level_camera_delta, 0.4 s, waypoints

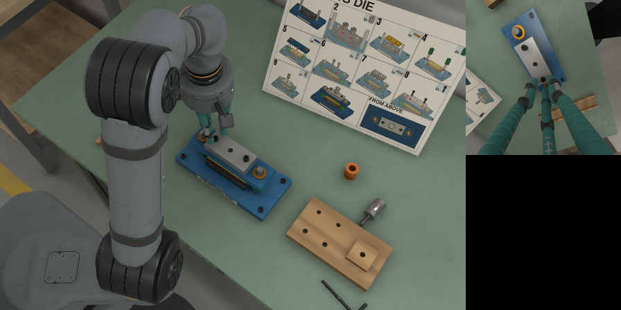R -74 820 510, 0 100 0, -39 0 -92, 25. Camera 970, -4 88 48, 100 4 0

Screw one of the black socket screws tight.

R501519498
